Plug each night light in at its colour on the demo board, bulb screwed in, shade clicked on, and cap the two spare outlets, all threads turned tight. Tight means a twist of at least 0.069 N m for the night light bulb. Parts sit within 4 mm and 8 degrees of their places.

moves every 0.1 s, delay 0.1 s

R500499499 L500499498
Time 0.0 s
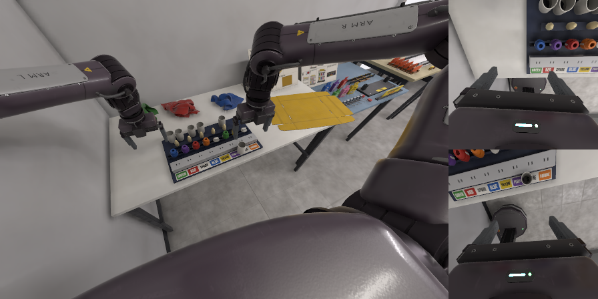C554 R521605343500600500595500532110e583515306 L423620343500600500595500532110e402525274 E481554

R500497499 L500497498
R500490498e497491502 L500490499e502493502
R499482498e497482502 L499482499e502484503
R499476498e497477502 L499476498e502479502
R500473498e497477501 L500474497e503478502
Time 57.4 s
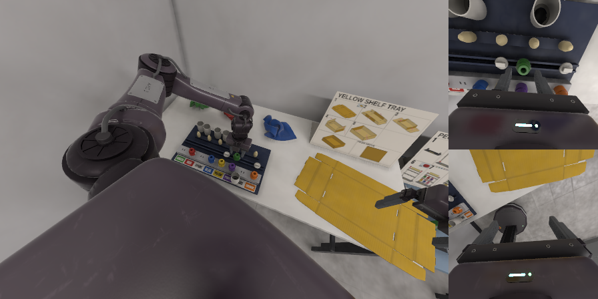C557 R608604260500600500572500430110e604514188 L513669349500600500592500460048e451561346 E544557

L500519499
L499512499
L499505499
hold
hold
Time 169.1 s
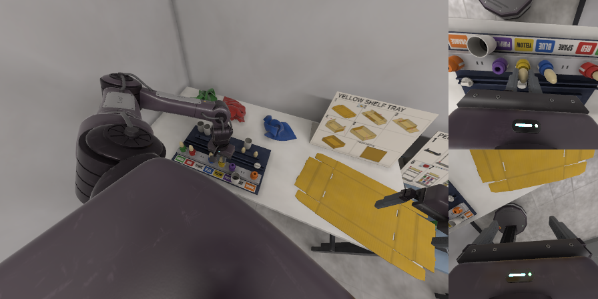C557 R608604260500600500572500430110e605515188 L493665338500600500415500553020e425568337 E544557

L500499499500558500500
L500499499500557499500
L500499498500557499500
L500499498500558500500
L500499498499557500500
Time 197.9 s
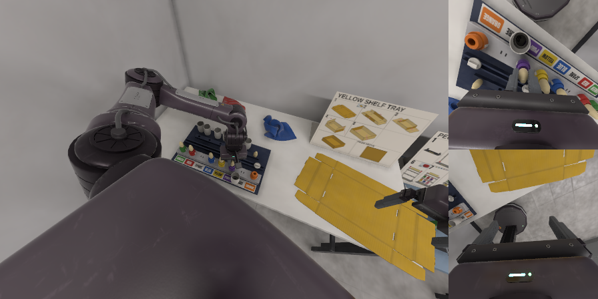C557 R608604260500600500572500430110e605514188 L506665333500600500400500506019e438567343 E544557

L499500499500557500500
L499500499500557500500
L499500499500558500500
L499500499500558500500
L499500499500558500500
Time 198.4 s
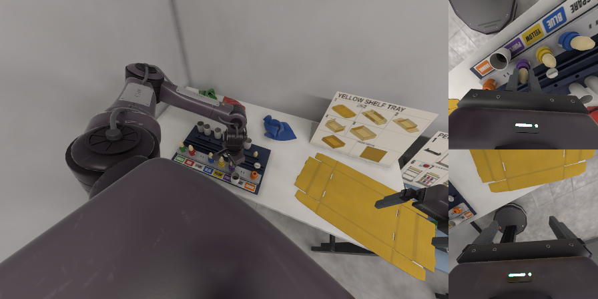C557 R608604260500600500572500430110e605514188 L506665333500600500461500592019e439565344 E544557

L499500499500558500500e507495502
L499500499500558500500
L499500499500557500500
L499500499500554500500
L499500499500546500500e506495502
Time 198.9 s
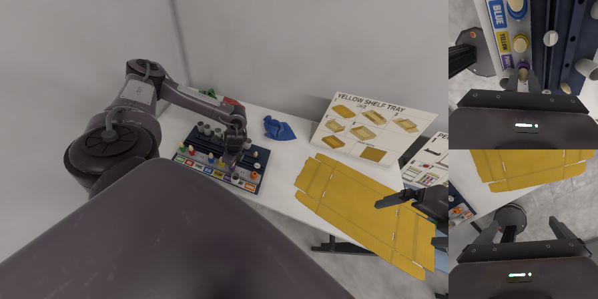C557 R608604260500600500572500430110e605515188 L506665333500600500564500577019e441562345 E544557

L499499499500533500500
L499499499500517500500
hold
hold
L499499499500499500512
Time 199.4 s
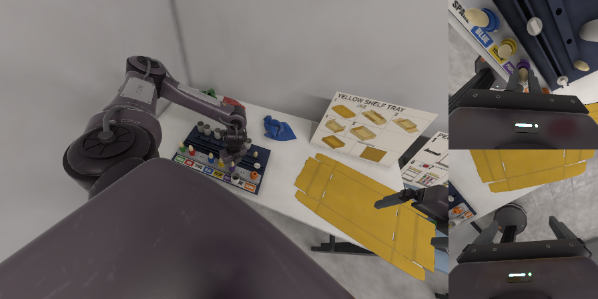C557 R608605260500600500572500430110e605515188 L506665333500600500589500545019e441561345 E544557

hold
hold
hold
L500500499500499500500
L500500499500480500500
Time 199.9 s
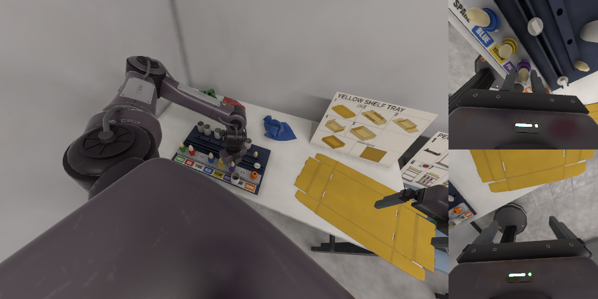C557 R608604260500600500572500430110e605515188 L506665333500600500589500546031e442561345 E544557

L500499499500457500500
L500499500500445500500
L499499500500443500500
L499500499500443501500e502504500
L500500499500442500500
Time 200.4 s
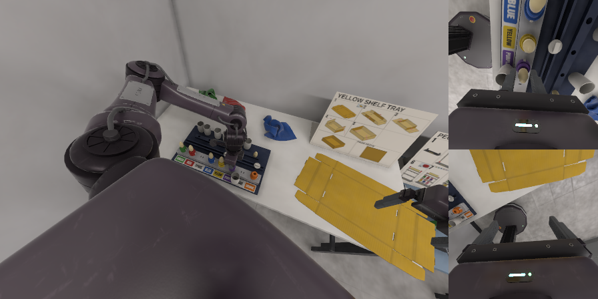C557 R608605260500600500572500430110e605515188 L506665333500600500522500597031e440563344 E544557

L500499499501442500500
L499499499500442500500
L499499499500442500500
L499500500500442500500e501502500
L500500499500442500500
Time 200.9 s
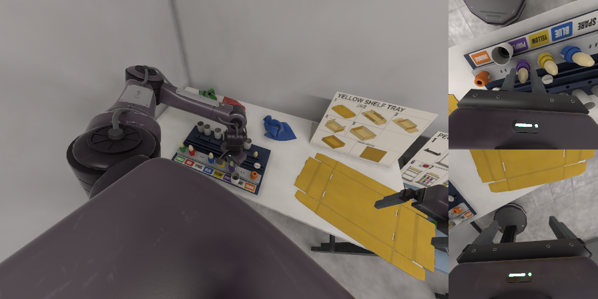C557 R608604260500600500572500430110e605515188 L506665333500600500416500554031e439566343 E544557

L500499499500443500500
L500499499500443501500
L499499499500442501500
L500500499500442500500
L499500499500442500500
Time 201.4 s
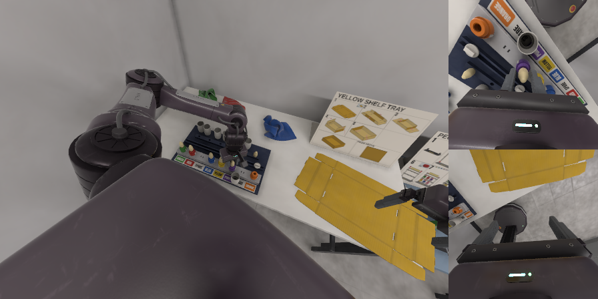C557 R608604260500600500572500430110e605515188 L506665333500600500409500459031e438568343 E544557

L499499499500442500500e501501500
L500499499501442500500
L500499499500443500500
L499500499500443500500
L499499500500450500500
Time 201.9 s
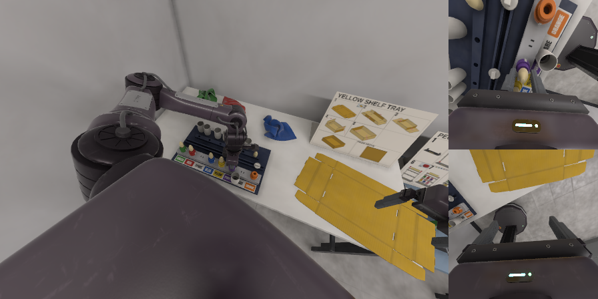C557 R608604260500600500572500430110e605515188 L506665333500600500507500400031e437571342 E544557

L500499499500460500469
L499499499500475500500
L499500499500491500500
hold
L500499499500500500500
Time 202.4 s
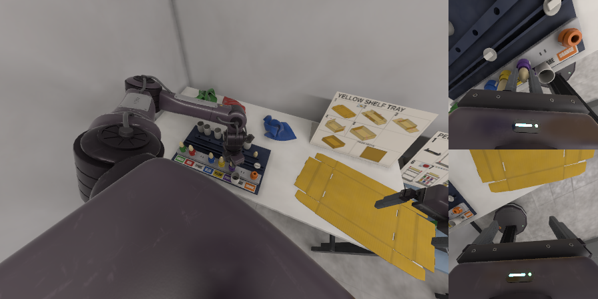C557 R608604260500600500572500430110e605515188 L506665333500600500545500411020e437572341 E544557

hold
L500499499500502500500
L500499499500520500500
L500500499500543500500e504495503
L500500499500555500500
L500500499500557500500
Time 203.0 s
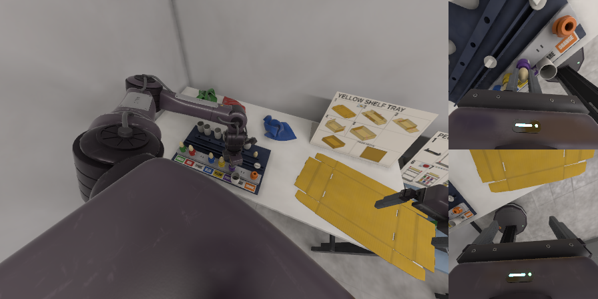C557 R608604260500600500572500430110e605515188 L506665333500600500504500400019e438570342 E544557

L500500499500557500500
L499500498500558500500
L499500498500558500500
L499500498500558500500e504494503
L499500499499558500500
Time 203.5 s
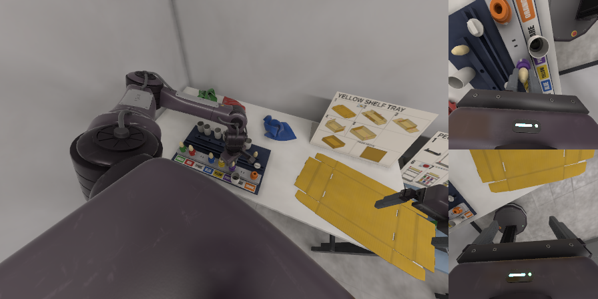C557 R608604260500600500572500430110e605515188 L506665333500600501412500452019e439568343 E544557

L499500499499558500500
L499500498500557500500
L499500498500557500500
L499500499500558500500
L499500499500558500500e506495502
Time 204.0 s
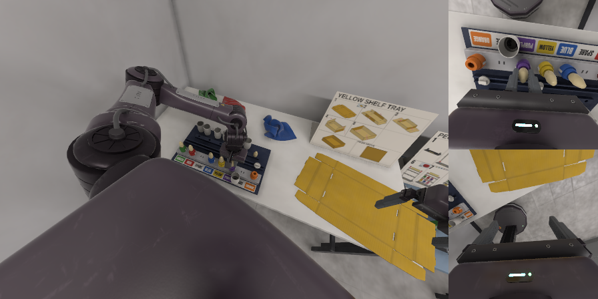C557 R608604260500600500572500430110e605514188 L506665333500600500412500547019e439566343 E544557

L499500499500558501500
L499500499500558500500
L499500499500558500500
L499500499500558500500e505493503
L499500499500557500500
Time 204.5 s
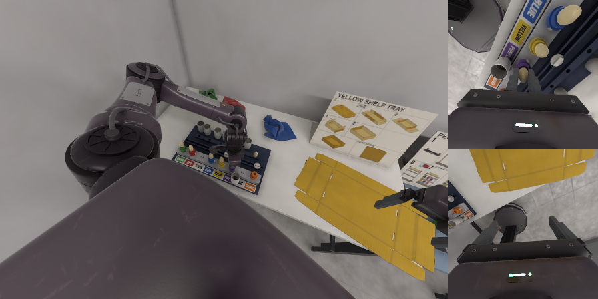C557 R608604260500600500572500430110e605515188 L506665333500600500504500600019e440564344 E544557

L499499500500557500500
L499499500500551500500
L499499499500541500500
L499499499500526500500
L499499498500511500500
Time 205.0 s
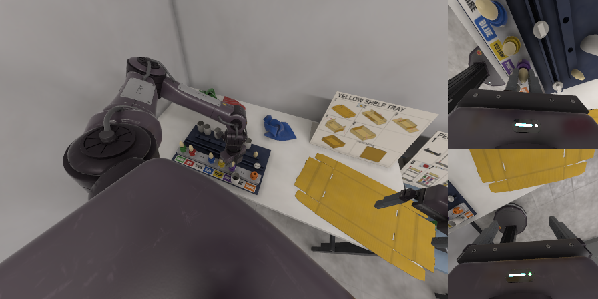C557 R608604260500600500572500430110e605514188 L506665333500600500584500554020e441561345 E544557

hold
hold
L500499499500500500514
hold
hold
hold
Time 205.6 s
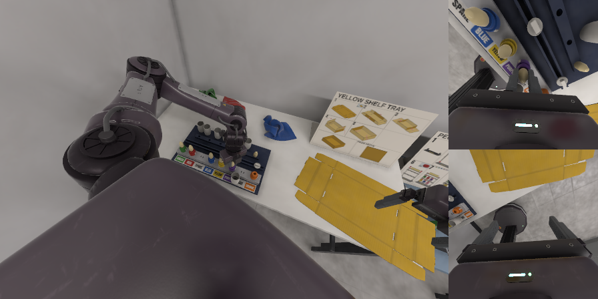C557 R608604260500600500572500430110e605515188 L506665333500600500589500546030e442561345 E544557

hold
L499500499
L499500499
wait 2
L500494499500496500500
L500487499500490500500
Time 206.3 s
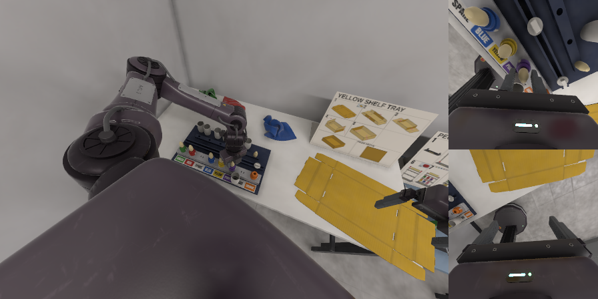C557 R608604260500600500572500430110e605515188 L506665333500600500589500547033e441561345 E544557

L500479500500481500500
L502473501500472500500
L510476506500461500500e508494502
L521483513500453500500e519495505
L533490520500448500500
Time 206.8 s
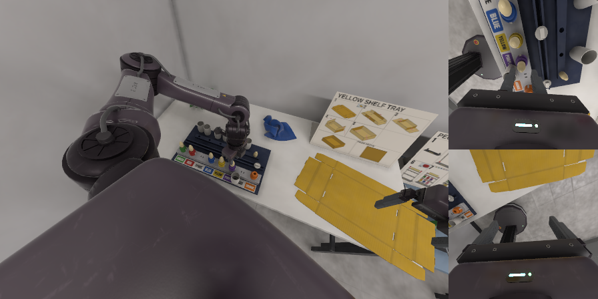C557 R608604260500600500572500430110e605515188 L508655334500600500560500580033e441558345 E544557

L542496525500446501500
L545503527500445500500
L543509527500446500500
L535516522500447500500
L526521516501450500500
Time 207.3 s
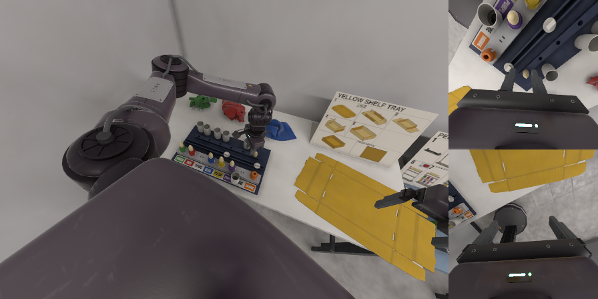C557 R608604260500600500572500430110e604514188 L530654348499600499463500593033e460562347 E544557

L515522509501457499500
L507519504501467499500
L501514502501478500500
L500508501501487500500
L499504500501494500500
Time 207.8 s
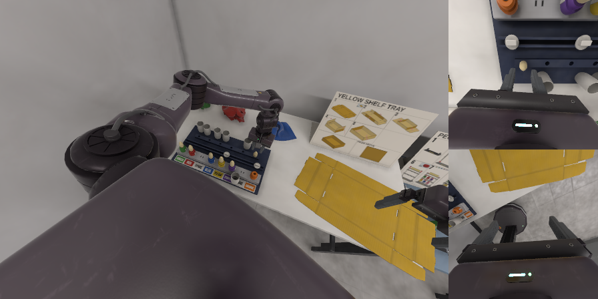C557 R608604259500600500572500430110e604514187 L539665353500600500410500543033e470570344 E544557

hold
hold
hold
L499505499
L499512499
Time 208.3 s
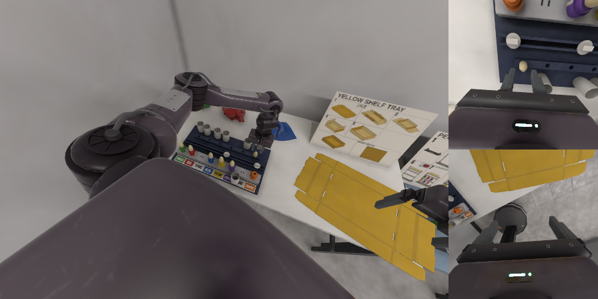C557 R608604259500600500572500430110e604514187 L539666353500600500408500540033e470571344 E544557

L499519499
L499523500
L499520499
L499513499
hold
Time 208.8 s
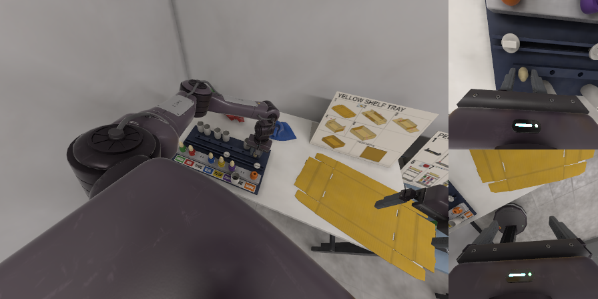C557 R608604259500600500572500430110e604514187 L539677353500600500409500540033e473576341 E544557

hold
L499499499500500500467
hold
hold
hold
hold
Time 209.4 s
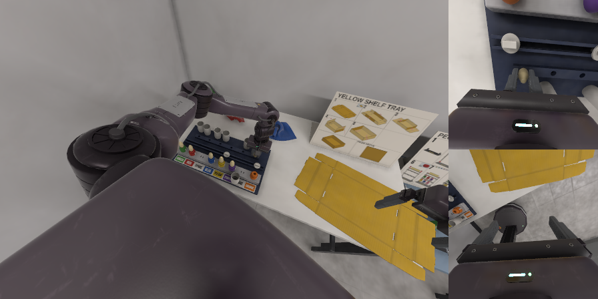C557 R608604259500600500572500430110e604514187 L539678353499600500408499540020e473576341 E544557

hold
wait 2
L499494499500492499500
L499486499500483499500
L499475499500469500500
L499467499500455500500e496491504
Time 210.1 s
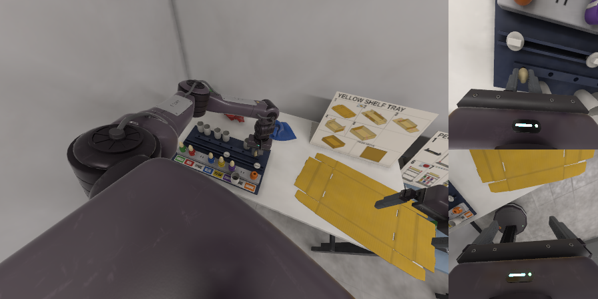C557 R608604259500600500572500430110e604514187 L539672353500600500401500514019e471575342 E544557

L499466499500449500500e498483506
L498471496499446500500e501481506
L496479486499445501500
L494486474500446501500
L492493462500448500500
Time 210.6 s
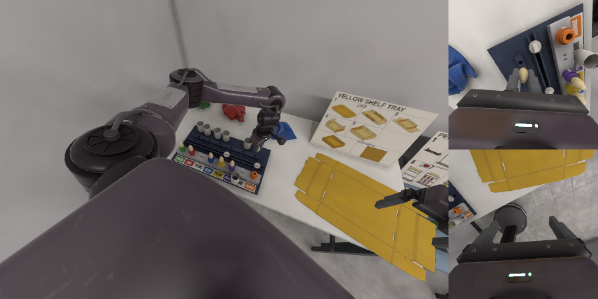C557 R608604259500600500572500430110e604514187 L538659349500600500429500430019e468569344 E544557

L491496455500449500500
L491498455500450500500
L492500458500450500500e501506498
L493504466499450500500e506492502
L495507476499449500500e510483504
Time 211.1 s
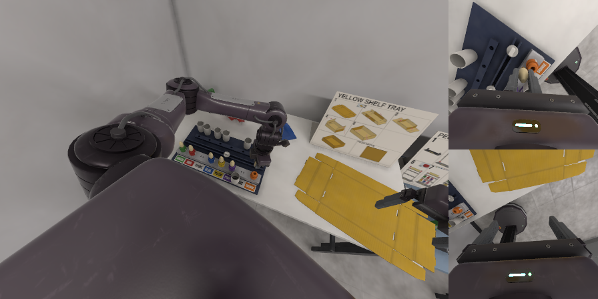C557 R608604260500600500572500430110e604514188 L533658325500600501526501404019e465573344 E544557

L497508486499457500500e510482504
L498507494500472500500e508489502
L499504499500485500500e505494501
hold
hold
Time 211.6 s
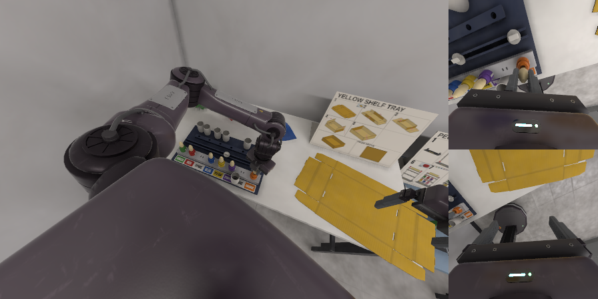C557 R608604260500600500572500430110e604514188 L533661321500600500568500426019e468567345 E544557

L498500499
L498502499
L499504499
L499504500
L499504500
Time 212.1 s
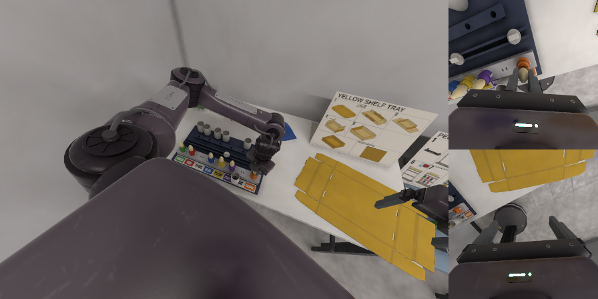C557 R608604260500600500572500430110e604514188 L532663321500600500567500426019e468568345 E544557

hold
L499501499500504499500
L499501499500524500500
L499501499500546500500
L499501499500556500500e505489502
